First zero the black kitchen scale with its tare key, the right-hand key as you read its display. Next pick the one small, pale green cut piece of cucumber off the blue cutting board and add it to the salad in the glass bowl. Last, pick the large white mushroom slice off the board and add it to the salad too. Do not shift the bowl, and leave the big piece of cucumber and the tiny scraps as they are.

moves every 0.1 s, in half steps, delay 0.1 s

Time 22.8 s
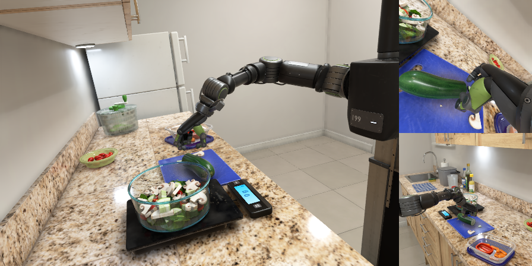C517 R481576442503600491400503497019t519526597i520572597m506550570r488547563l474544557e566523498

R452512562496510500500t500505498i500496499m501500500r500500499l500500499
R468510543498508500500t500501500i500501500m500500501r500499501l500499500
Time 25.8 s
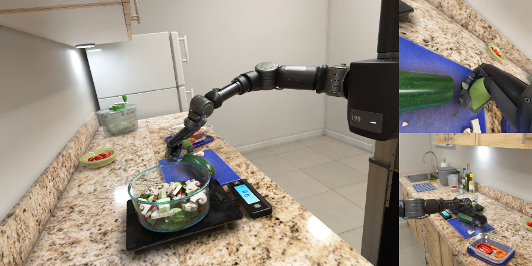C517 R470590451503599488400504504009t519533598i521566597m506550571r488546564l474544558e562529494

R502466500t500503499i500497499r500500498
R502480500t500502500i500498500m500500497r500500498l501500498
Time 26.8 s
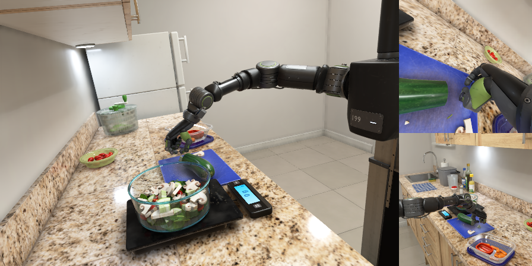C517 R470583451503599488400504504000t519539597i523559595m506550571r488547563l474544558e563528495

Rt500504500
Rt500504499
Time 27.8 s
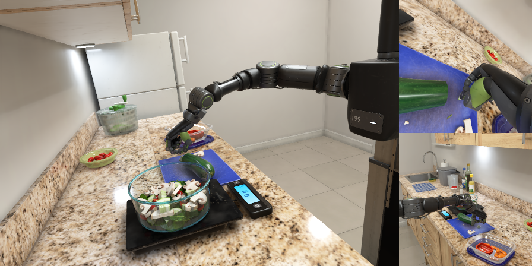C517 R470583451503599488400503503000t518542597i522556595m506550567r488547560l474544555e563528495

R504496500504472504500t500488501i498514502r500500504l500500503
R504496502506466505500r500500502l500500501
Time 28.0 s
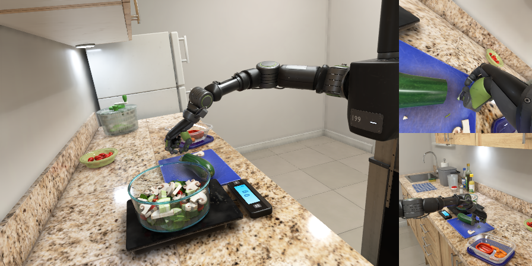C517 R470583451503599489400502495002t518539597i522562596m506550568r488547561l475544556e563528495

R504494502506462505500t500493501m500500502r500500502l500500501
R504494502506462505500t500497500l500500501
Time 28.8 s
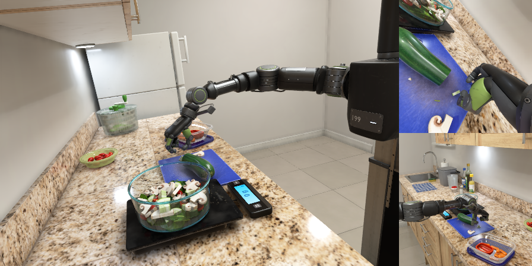C517 R471582453499600497417498445014t518530598i520570597m506550570r488546564l474544558e563531497

R504496500506462505500
R506496503506460505500
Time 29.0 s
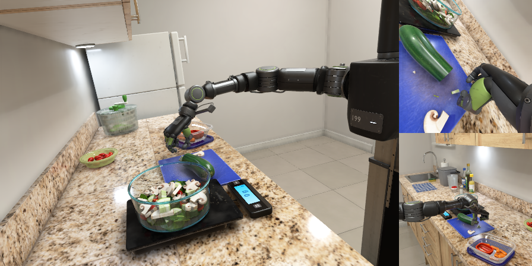C517 R471581453498600498425498434014t518530598i520570597m506550570r488546564l474544558e563532496

R506494503506460505500
R504494502506460505500
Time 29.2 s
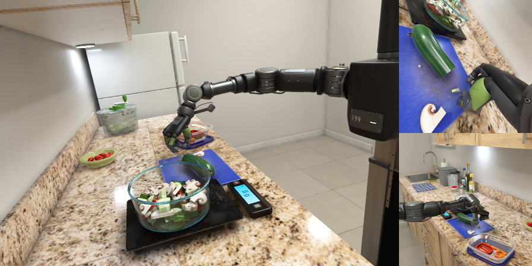C517 R471581454497600500434498425014t518530598i520570597m506550570r488546564l474544558e562533494

R504494502506462505500
R504496502506464505500
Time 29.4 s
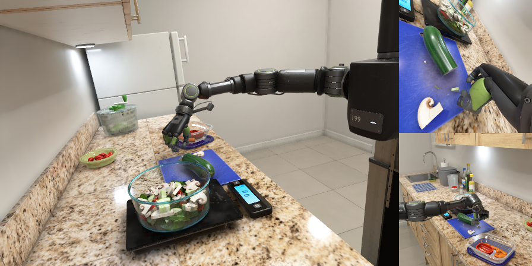C517 R471581454495600501445498416014t518530598i520570597m506550570r488546564l474544558e560534492

R504494500504470504500
R504496500504478504500
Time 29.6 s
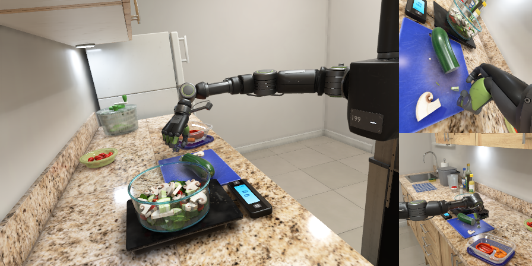C517 R471580454494600502456499410014t518530598i520570597m506550570r488546564l474544558e559534489

hold
R504498500
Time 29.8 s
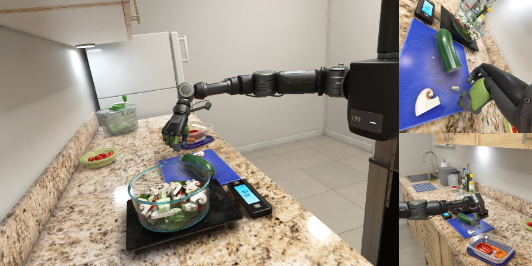C517 R471580454492600502462499407014t518530598i520570597m506550570r488546564l474544558e558534486

R504498500500500500500
hold
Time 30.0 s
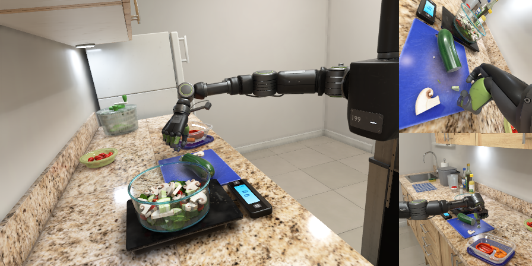C517 R471580455492600502462499407014t518530598i520570597m506550570r488546564l474544558e558534486

hold
R500510496
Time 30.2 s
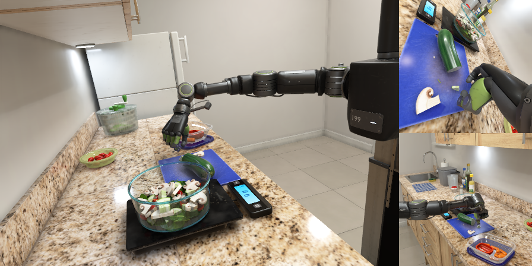C517 R471580455492600502463499407014t518530598i520570597m506550570r488546564l474544558e558534486

R501528492502500500500
R501538490
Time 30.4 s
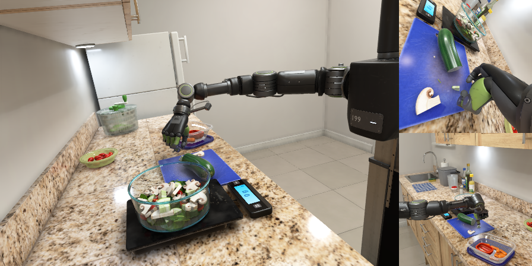C517 R471582454492600502462499407014t518530598i520570597m506550570r488546564l474544558e557535486

R501538492
R501532494
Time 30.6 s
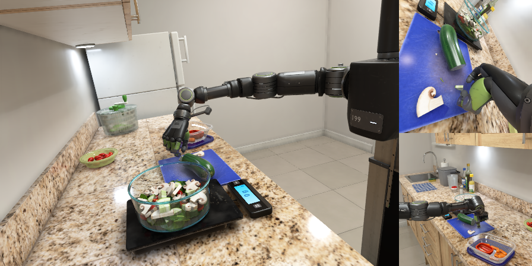C517 R471586454492600503463500407014t518530598i520570597m506550570r488546564l474544558e557536486

R502526496500500500500
R504516498
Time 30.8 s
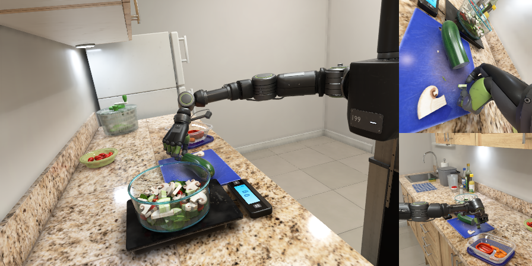C517 R471589453492600503463500407014t518530598i520570597m506550570r488546564l474544558e557538485

R502506500
hold
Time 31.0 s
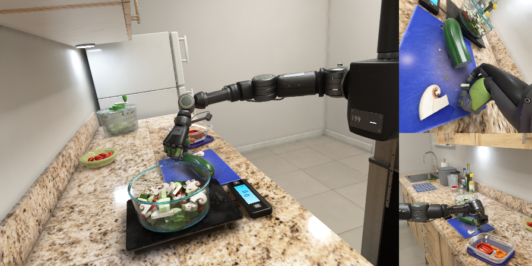C517 R471591453492600503463500407014t518530598i520570597m506550570r488546564l474544558e557538485

R502498498t500501500
Rt500505500i500496500
hold
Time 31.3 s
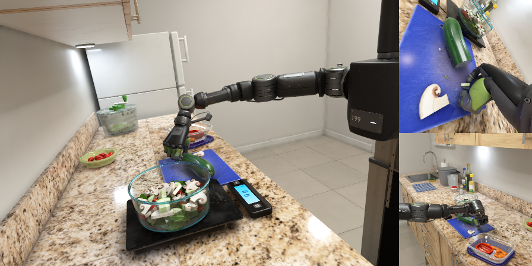C517 R471591453492600503463500407014t518530598i520570597m506550570r488546564l474544558e557539484

Ri500496500
Ri501495500
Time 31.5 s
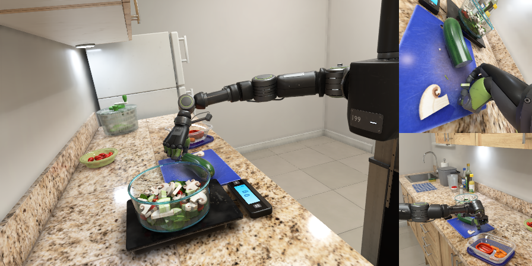C517 R471591453492600503463500407010t518533598i521568597m506550570r488546564l474544558e557539484

Ri501495499
Rt500501500i501495499
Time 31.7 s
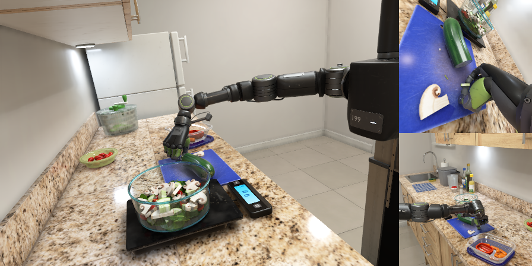C517 R471591453492600503463500407007t518535598i521566597m506550570r488546564l474544558e557539484

Rt500502500i501495499
Rt500503500i500495499
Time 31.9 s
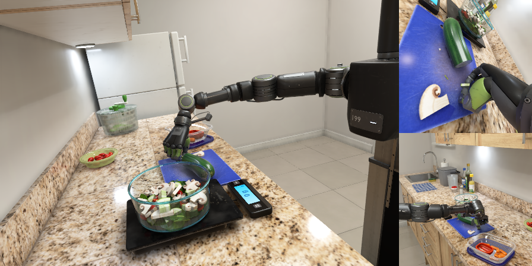C517 R471591453492600503463500407005t518535598i522563597m506550570r488546564l474544558e557539484

Ri500496499
Rt500505499i500496499
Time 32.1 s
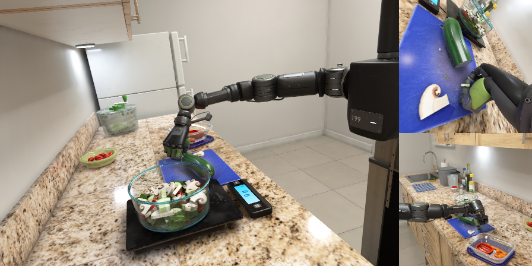C517 R471591453492600503463500407002t518537598i522560596m506550570r488546564l474544558e557539484

Rt500501499i500499499
Rt500503498i500498499m500500499r500500499l500500499
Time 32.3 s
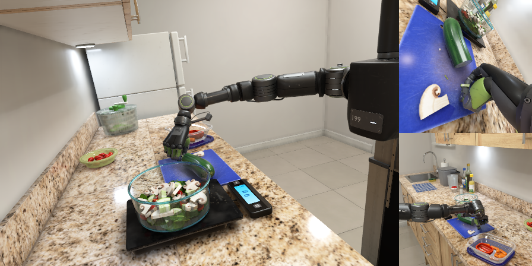C517 R471591453492600503463500407000t518538598i522558596m506550570r488546564l474544558e557539484

Rm500500497r500500497l500500498
Rt501503498i501497498
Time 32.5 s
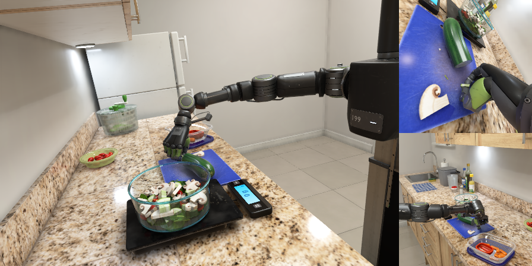C517 R471591453492600503463500407000t518538598i522558596m506550570r488546564l474544558e557539484

R502494498m500500497l500500498
R502486498m500500497r500500498l500500498
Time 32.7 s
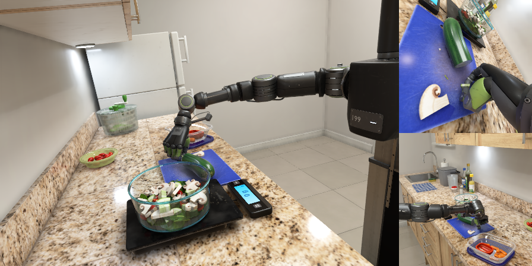C517 R471591453492600503463500407000t518539597i522558596m506550568r488547562l474544556e557539484

R504476498r500500498
R504470498m500500498r500500498l500500498
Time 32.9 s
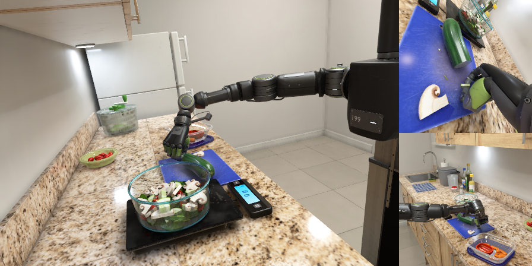C517 R471590453492600503463500407000t519539597i523558595m506550566r488547561l474544555e557538484

R504464500
R502460498e496492498
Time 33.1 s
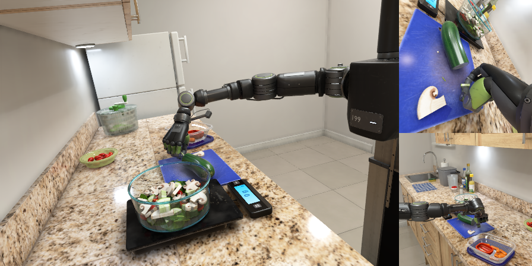C517 R471587453492600503463500407000t519539597i523558595m506550565r488547559l474544554e557537485

R502466498r500501499l500501499
hold
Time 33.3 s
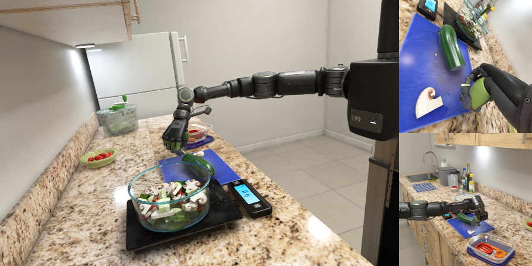C517 R471584453492600503463500407000t519539597i523558595m506550565r488546559l474544554e557536485

hold
R502496498
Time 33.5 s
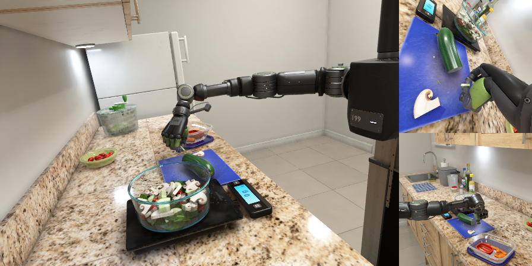C517 R471582453492600503463500407000t519539597i523558595m506550565r488547558l474545553e557536485

hold
R503494492
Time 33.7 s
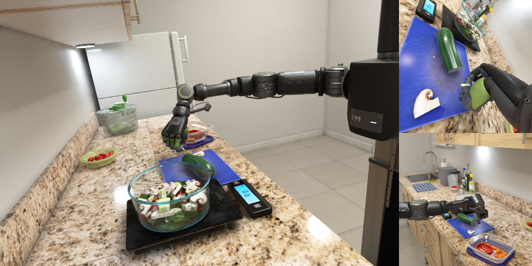C517 R471581453492600503463500407000t519539597i523558595m506550565r488547558l474545553e557535485

R504484474498506500500
R504470452498512502500
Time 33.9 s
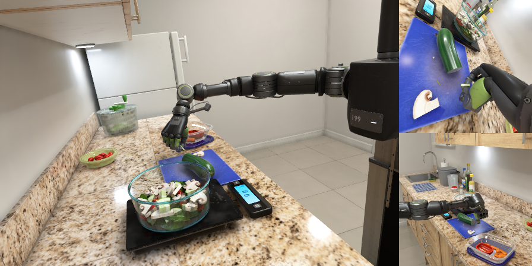C517 R471581452492600503462500407000t519539597i523558595m506550565r488547558l474545553e557535485

R506456430496518502500
R506448414494522503500
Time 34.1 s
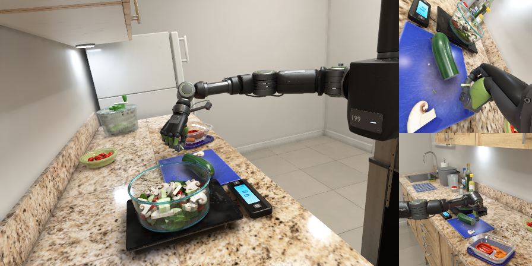C517 R471578447492600502458499409000t519539597i523558595m506550565r488547558l474545553e557534486

R507446404494524503500
R507448398494524503500e497478486
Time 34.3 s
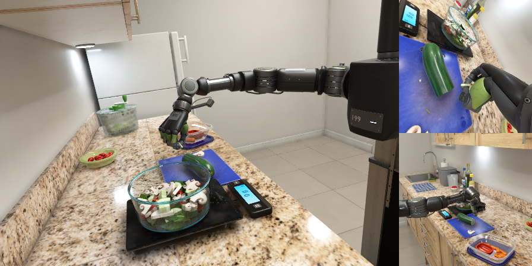C517 R472573438491600501451496413000t519539597i523558595m506550565r488547558l474545553e558531487

R507452396494524503500e494476475
R507454396491524505500e491476469
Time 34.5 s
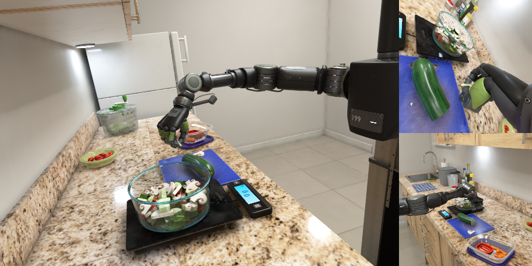C517 R472568428491600500444494417000t519539597i523558595m506550565r488547558l474545553e558529485

R507456396491524505500
R508462394492524503500
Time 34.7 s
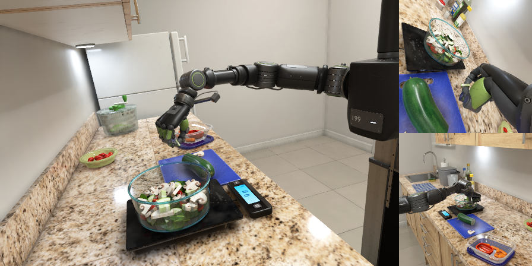C517 R473563418489599498437491423000t519539597i523558595m506550565r488547558l474545553e557526482

R506472392494526503500
R506482390494526503500
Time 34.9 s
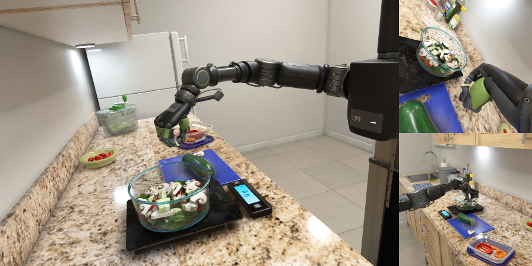C517 R473560407488599496431489428000t519539597i523558595m506550565r488547558l474545553e556523477

R507496396494524503500
R507508404494522503500
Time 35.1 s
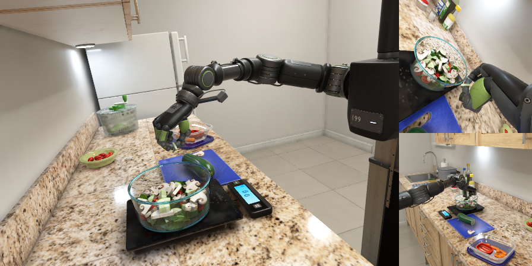C517 R474559396486599496425487435000t519539597i523558595m506550565r488547558l474545553e556520470

R506522410494520503500e500506432
R506530414493520505500e500514430
